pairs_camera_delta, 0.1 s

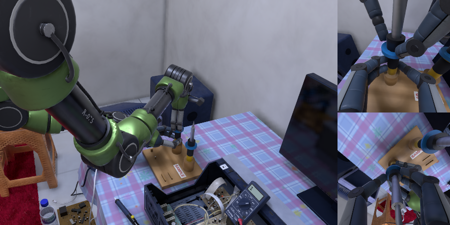R 36 43 1081, -3 83 56, -20 54 -81, 27, tips 0 -23 145, 12 22 146, -12 22 147. L 31 96 1110, 82 7 57, 45 52 -72, 16, tips 0 15 144, 12 -18 146, -12 -19 146. Base. Camera 800, 5 -82 -57

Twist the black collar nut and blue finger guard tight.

R: position x=+1 y=-2 z=-2 rotation rx=+0.5 ry=-10.0 rz=-6.9 grip=+6 thumb thumb_x=+0 thumb_y=-3 thumb_z=+0 index index_x=+0 index_y=+3 index_z=+0 middle middle_x=+0 middle_y=+2 middle_z=+0 | L: rotation rx=+0.1 ry=+0.0 rz=+0.0 grip=-15 thumb thumb_x=+0 thumb_y=-21 thumb_z=-9 index index_x=+0 index_y=+23 index_z=-11 middle middle_x=+0 middle_y=+16 middle_z=-6 | base forward=+0 left=+0 turn_left=+0.0
